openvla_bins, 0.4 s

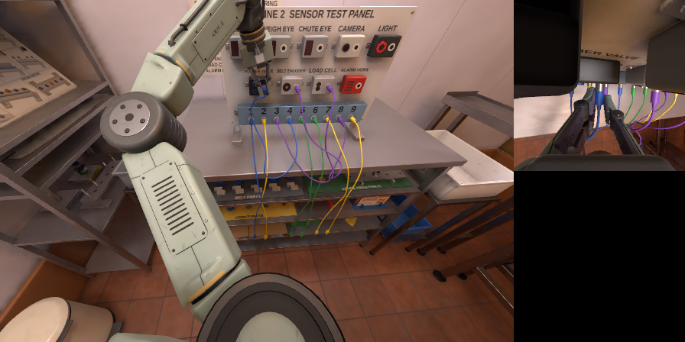R 25 -272 567, 23 47 85, 96 -25 -12, 13. Base. Head 10 45. Camera 1313, 0 -71 -71

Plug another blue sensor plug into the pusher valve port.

128 123 133 128 128 128 1 127 128 128 128 128
